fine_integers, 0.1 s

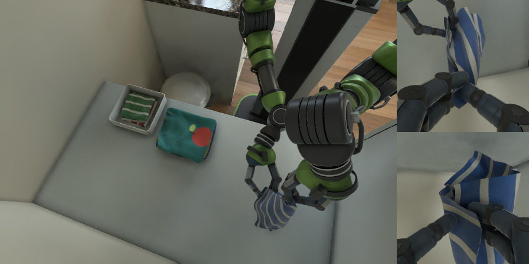R 571 18 141, 80 46 -37, -51 86 -3, 12, tips 0 -15 145, 12 14 146, -12 14 146. L 592 51 331, 25 0 -97, 22 97 6, 0, tips 0 2 144, 12 -2 146, -12 -3 147. Base. Camera 708 -108 831, -32 -20 -93, -43 90 -5
57136,1808,14143,-5374,18927,3234,1250,0,-1547,14538,1151,1414,14641,-1151,1412,14636,59166,5097,33142,3310,28712,393,0,0,204,14401,1151,-231,14618,-1152,-269,14718,0,0,0

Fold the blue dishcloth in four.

57117,1821,14161,-5373,18929,3232,1243,0,-1522,14546,1151,1438,14652,-1152,1421,14644,59164,5089,33151,3317,28716,401,18,0,-2538,12534,1152,2071,13263,-1152,2120,13276,22,-5,0
